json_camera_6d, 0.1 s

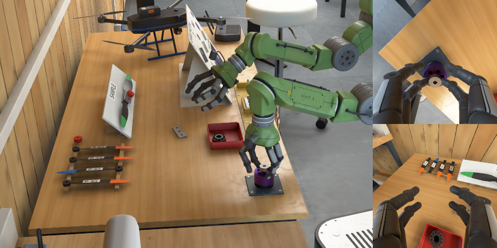R 34 -80 1857, -75 66 1, -37 -43 83, 60, tips 18 -38 147, 18 38 147, -18 38 147, -18 -38 147. L 214 128 1691, 4 88 47, -80 -26 54, 42, tips 19 28 146, 18 -29 147, -18 -18 146, -18 20 146. Base. Camera 994, -4 -88 -48
{"right": {"position": [0.034, -0.080, 1.857], "rotation": [-0.549, -0.618, -0.563, -0.369, -0.425, 0.826], "gripper": 0.060, "thumb": [0.018, -0.038, 0.147], "index": [0.018, 0.038, 0.147], "middle": [-0.018, 0.038, 0.147], "ring": [-0.018, -0.038, 0.147]}, "left": {"position": [0.214, 0.128, 1.691], "rotation": [-0.600, 0.397, -0.695, -0.799, -0.255, 0.544], "gripper": 0.042, "thumb": [0.019, 0.028, 0.146], "index": [0.018, -0.029, 0.147], "middle": [-0.018, -0.018, 0.146], "ring": [-0.018, 0.020, 0.146]}, "base": [0.000, 0.000, 0.000]}

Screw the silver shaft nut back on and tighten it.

{"right": {"position": [0.034, -0.080, 1.857], "rotation": [-0.549, -0.618, -0.563, -0.369, -0.425, 0.826], "gripper": 0.060, "thumb": [0.018, -0.038, 0.147], "index": [0.018, 0.037, 0.147], "middle": [-0.018, 0.038, 0.147], "ring": [-0.018, -0.038, 0.147]}, "left": {"position": [0.214, 0.128, 1.691], "rotation": [-0.571, 0.406, -0.713, -0.820, -0.241, 0.520], "gripper": 0.042, "thumb": [0.019, 0.028, 0.146], "index": [0.018, -0.030, 0.147], "middle": [-0.018, -0.017, 0.146], "ring": [-0.018, 0.019, 0.146]}, "base": [0.000, 0.000, 0.000]}
